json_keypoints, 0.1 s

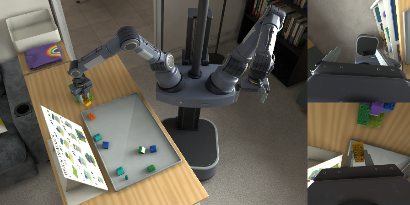R 264 -614 116, 0 0 -100, -79 61 0, 30. L 387 219 310, 0 0 -100, 0 -100 0, 110. Base. Camera 1352 -136 1348, -66 -6 -75, -7 100 -1
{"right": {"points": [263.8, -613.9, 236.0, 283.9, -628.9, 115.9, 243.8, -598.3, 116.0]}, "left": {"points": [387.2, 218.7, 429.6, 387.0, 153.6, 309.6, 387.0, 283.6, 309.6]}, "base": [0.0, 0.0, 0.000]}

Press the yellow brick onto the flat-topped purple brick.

{"right": {"points": [223.8, -649.2, 235.2, 231.1, -655.7, 115.1, 216.4, -642.1, 115.2]}, "left": {"points": [387.1, 218.5, 429.6, 386.9, 153.5, 309.6, 386.9, 283.5, 309.6]}}
